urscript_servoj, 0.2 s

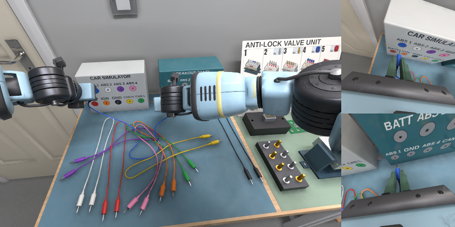R joints 119 6 -115 76 -128 55 86, 669 7 67, 67 7 -74, 11 -99 1, 11. L joints 131 49 -118 104 -129 55 79, 640 291 137, 67 7 -74, 11 -99 0, 11. Torso joints 408. Base. Head 0 46. Camera 194 0 515, 70 0 -72, 0 -100 0
servoj([2.0713, 0.1032, -2.0072, 1.3316, -2.2426, 0.9513, 1.5040]) # right
rq_move(230) # right
servoj([2.2917, 0.8604, -2.0653, 1.8203, -2.2537, 0.9550, 1.3852]) # left
rq_move(230) # left
set_torso([0.408])
set_base([0.000, 0.000, 0.0000])
set_head([-0.0003, 0.7995])

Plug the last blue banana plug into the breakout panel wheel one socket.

servoj([2.0693, 0.1004, -2.0061, 1.3210, -2.2391, 0.9478, 1.4970]) # right
rq_move(255) # right
servoj([2.2890, 0.8560, -2.0643, 1.8131, -2.2526, 0.9523, 1.3835]) # left
rq_move(255) # left
